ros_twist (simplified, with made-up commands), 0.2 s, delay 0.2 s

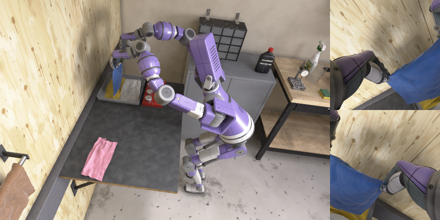R 695 -224 1197, 34 0 -94, 94 0 34, 0, tips 15 38 125, 23 49 125, 4 48 126, -12 47 122. L 695 -26 1196, 34 -1 -94, -94 1 -34, 0, tips 14 -38 125, 22 -50 125, 4 -51 126, -12 -47 122. Base. Camera 375 1138 1980, -1 -73 -69, -99 -8 9

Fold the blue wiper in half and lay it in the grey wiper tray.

right_twist: {linear: {x: 0.000, y: 0.000, z: 0.000}, angular: {x: 0.00, y: 0.00, z: 0.00}}
right_gripper: {position: 0.000}
right_thumb: {thumb_x: 0.000, thumb_y: 0.000, thumb_z: 0.000}
right_index: {index_x: 0.000, index_y: 0.000, index_z: 0.000}
right_middle: {middle_x: 0.000, middle_y: 0.000, middle_z: 0.000}
right_ring: {ring_x: 0.000, ring_y: 0.000, ring_z: 0.000}
left_twist: {linear: {x: 0.000, y: 0.000, z: 0.000}, angular: {x: 0.00, y: 0.00, z: 0.00}}
left_gripper: {position: 0.000}
left_thumb: {thumb_x: 0.000, thumb_y: 0.000, thumb_z: 0.000}
left_index: {index_x: 0.000, index_y: 0.000, index_z: 0.000}
left_middle: {middle_x: 0.000, middle_y: 0.000, middle_z: 0.000}
left_ring: {ring_x: 0.000, ring_y: 0.000, ring_z: 0.000}
cmd_vel: {linear: {x: 0.030, y: -0.046}, angular: {z: 0.00}}
